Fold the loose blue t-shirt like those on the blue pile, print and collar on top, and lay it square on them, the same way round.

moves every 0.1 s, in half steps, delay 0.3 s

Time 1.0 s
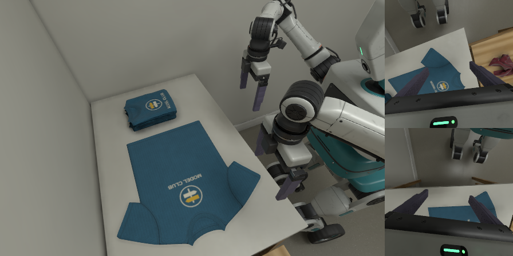C549 R548639407500600500518500402128e581584473 L544635321500600500518500402128e607581281

hold
B500500497
B501500489
B502500478
B503500467
R500500502 L500500502 B504500458
B504500449
L500500502 B505500441
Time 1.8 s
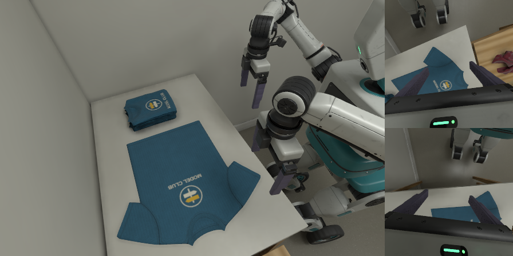C549 R548639412500600500513500401128e583583476 L541635326500600500514500401128e603581283

R502500502 L500500502 B505499434
B506499430
L500500502 B506500426
B506500424
B507500424
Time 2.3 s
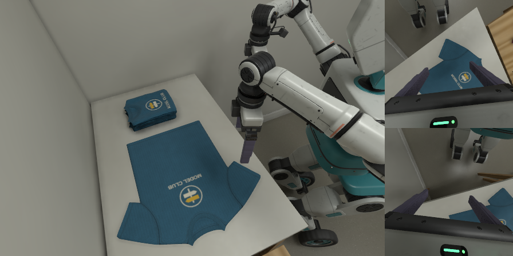C549 R556639435500600500491500400128e602584488 L529635353500600500491500400128e581581296

B507499425
B506499427
B505500432
B505500438
B505500445
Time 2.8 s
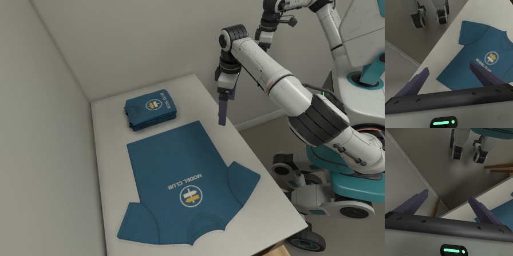C549 R572639461500600500462500407128e632584499 L523636391500600500463500407128e556581321

B504500453
B503500462
L500500498 B502500472
R498500500 L498500498 B502500483
R496500498 L498500496
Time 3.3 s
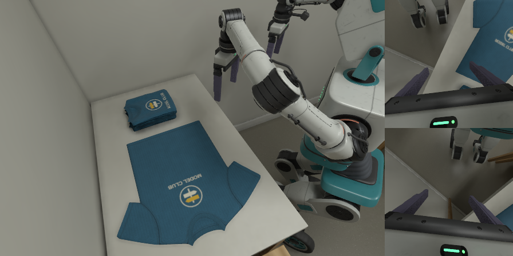C549 R589639477500600500443500418128e657584500 L526635418500600500443500418128e542581345

L498500498 B508500500
B521500501
B535500500
B546500499
B554500500
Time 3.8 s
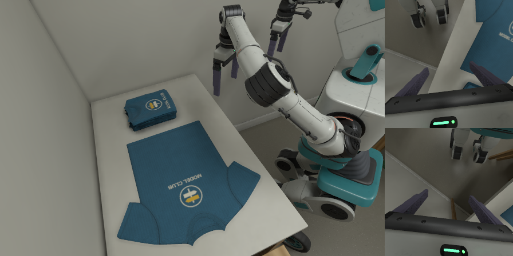C549 R590639480500600500440500420128e662584500 L525635424500600500440500420128e539581351

B557500500
B557500500
B552500500
B544500500
B532500500
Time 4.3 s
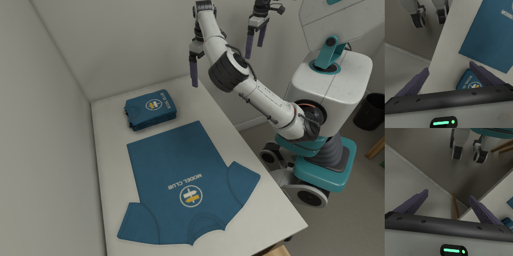C549 R568639497500600500440500420128e642584516 L502636442500600500440500420128e518581367

B518500500
B505500501
B499500507
B499500516
B502500525
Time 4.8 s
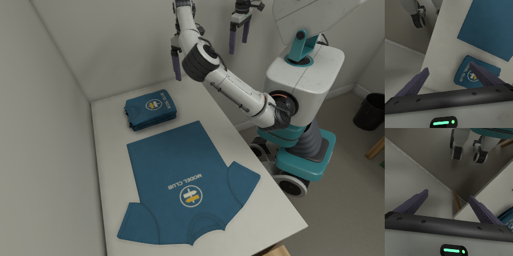C549 R553639509500600500440500420128e624584529 L487636453500600500440500420128e501581380

B503500534
L500500498 B504500543
B504500551
R498500500 L498500498 B504500557
B504500563
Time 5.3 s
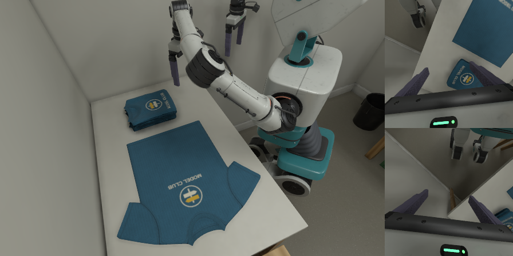C549 R544639503500600500447500415128e615584530 L484635442500600500447500415128e503581372

B505500569
R500500498 B505500573
B505500576
B505501578
B506501578
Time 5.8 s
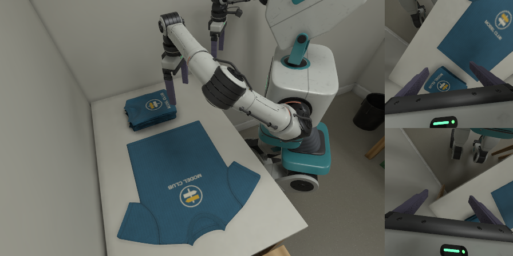C549 R524639489500600500467500406128e586584530 L479635416500600500467500406128e513581350

L500500498 B506500578
B505500577
R500500500 B505500574
B505500570
B504501566
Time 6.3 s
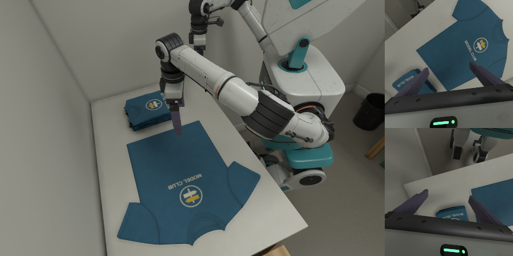C549 R500639459500600500499500400128e548583520 L481635375500600500500500400128e533581326

L500500502 B504501561
B504500554
R500500502 B503500547
L500500502 B502500539
B502500530
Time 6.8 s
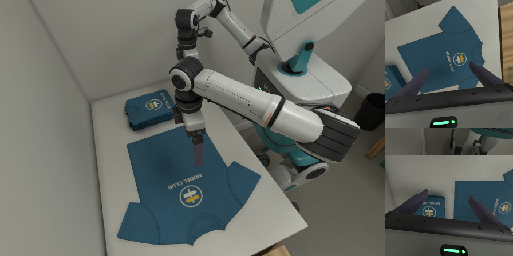C549 R490639431500600500525500403128e519583502 L493635346500600500525500403128e556581311

R500500502 L500500502 B502500521
B501500512
R500500502 L498500502
hold
hold
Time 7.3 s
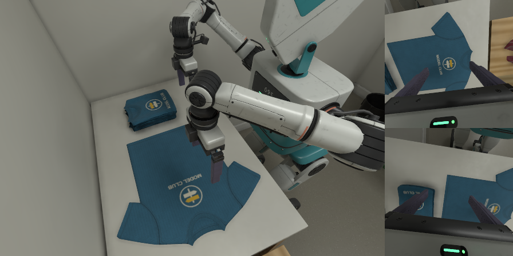C549 R487639418500600500537500407128e507584490 L501635333500600500537500407128e569581306

hold
R500506500500506500496 L502506498500494500496
R498512500500512500490 L504512496500488500490
R498516498500516500500 L507516493500486500500
R498518498500518500483 L507518491500482500483
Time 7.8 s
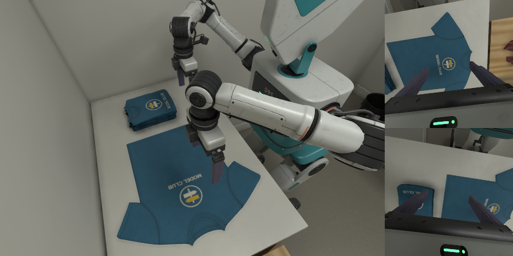C549 R487639418500600500536500407128e506584489 L501636333500600500538500407128e570581306

R498520498500520500500 L509522491500478500500
R496522500500524500492 L511524489500478500491
R496524500500526500500 L511526489500476500500
R496526498500528500490 L511530489500472500490
R496528498500530500500e502498498 L514532487500470500500
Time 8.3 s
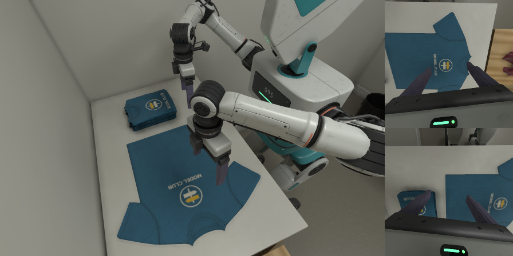C549 R486644417500600500520500402103e506584489 L503641331500600500553500415103e572582304

R496530498500530500490e502496498 L514532487500470500490e517500490
R496530498500532500500 L514532487500470500500e515498492
R496532498500534500489 L514534487500468500489
R496534498500534500500 L516536486500466500500
R496534498500534500489 L516536484500466500489
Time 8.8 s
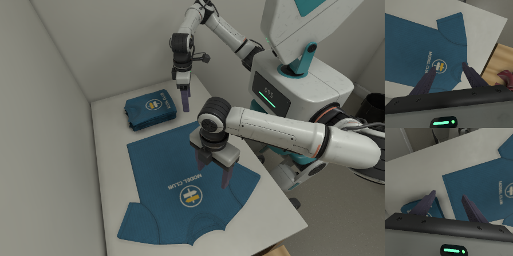C549 R485652417500600500491500400083e505585489 L506650328500600500574500433083e576583300

R496534498500534502500 L514536483500466500500
R494534497500534502490 L516536486500466500490e511522477
R496534498498536500500 L516538486500466500500e511526475
R496534498498536500500 L516538486500466500500e510524479
R494532497500534500500 L516536488500466500500e510524479
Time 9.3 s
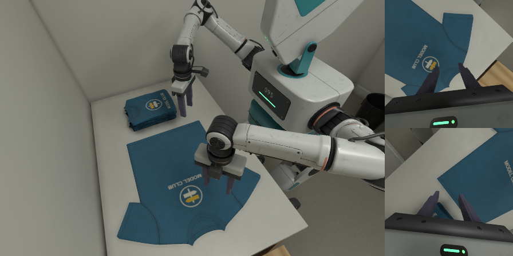C549 R484661416500600501459500409052e504585488 L511660324500600500592500461052e580584297

R494532497500534500500 L514534485500466500500e510522481
R496530498500532500500e486516498 L514534485502468500500e510524481
R498530498500530500500 L514532487500470500500e512526479
R496530498500530500500 L512530487500470500500e510522485
R496528498500528500500e490516499 L511530489500472500500e510524485
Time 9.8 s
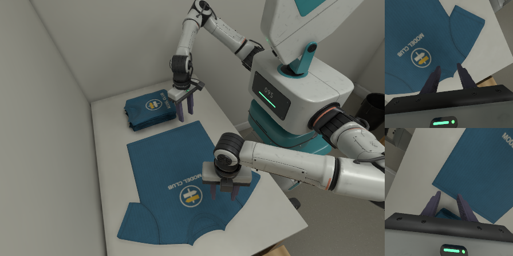C549 R483671416500600500430500428051e503586486 L515670319500600500600500493051e583591290

R496524500500526500500e486524502 L511528489500474500500e508528483
R498522500500524500500e490516501 L511524489500476500500
R498520498500522502500 L511522491500480500500
R498518498500520500500 L509520491500482500500
R496516500500516500500 L507518493500484500500
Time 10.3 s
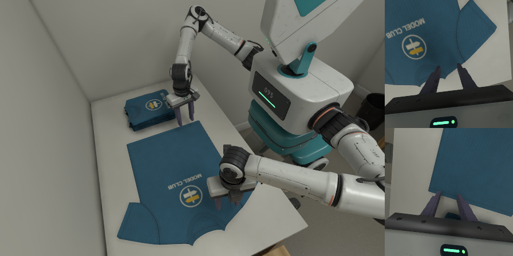C549 R482678415500600500414501450051e499591485 L518678316500600500598500521051e585598285

R498514500500512500500 L505514494500488500500
L502506498500494500500
R500502500500502500500
L500500500
hold
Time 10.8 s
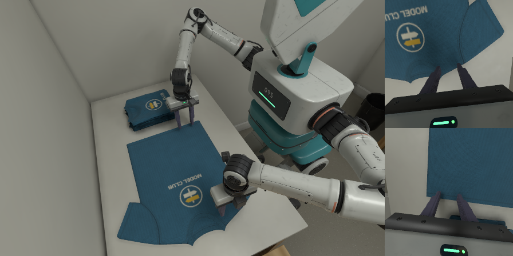C549 R481683415500600500407500464051e498593484 L520683314500600500594500535051e587601284

L500502500
R498508498 L498508500
R498516496 L498516500
R498520496 L496520502500498500500
R498518496498500502500 L496518502
R498516498 L496516500
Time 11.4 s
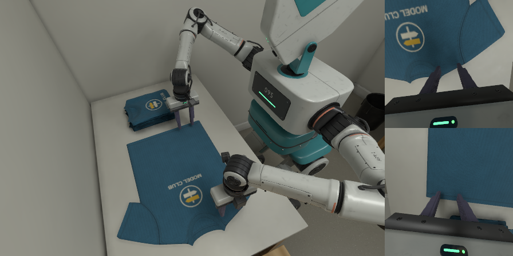C549 R481684415500600500407500464051e498593484 L520684314500600500594500535051e587601284

R498512498 L498514500
R498508498 L500510502
R500506500 L500506502
L500508500
R500506500 L500506500500500498500
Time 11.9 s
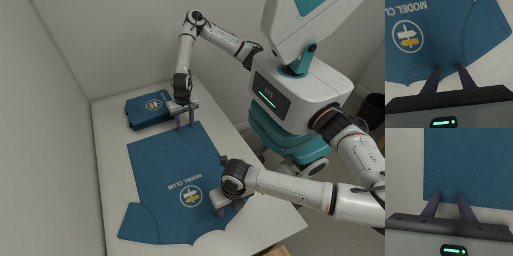C549 R481688414500600500407499464051e496595483 L519689314500600500593500536051e585603283

L500506500
R500504500
hold
hold
hold
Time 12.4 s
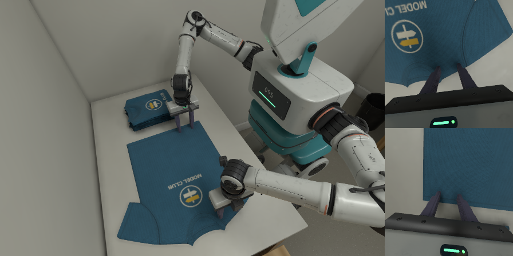C549 R481689414499600500407499464051e496595483 L519689315500600500593500536051e585603284

hold
hold
R500506500
hold
hold
R500506500500500500494 L500508500500500500494
R500504500
hold
L500506500
R500506500
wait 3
